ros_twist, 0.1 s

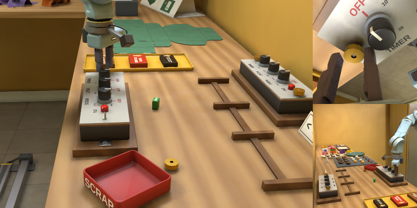R 552 125 84, 0 0 -100, -57 -82 0, 30. Camera 571 -777 398, 12 90 -42, 99 -12 3

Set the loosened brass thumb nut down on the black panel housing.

twist: {linear: {x: -0.014, y: 0.031, z: 0.011}, angular: {x: 0.01, y: 0.01, z: -2.01}}
gripper: {position: 0.030}
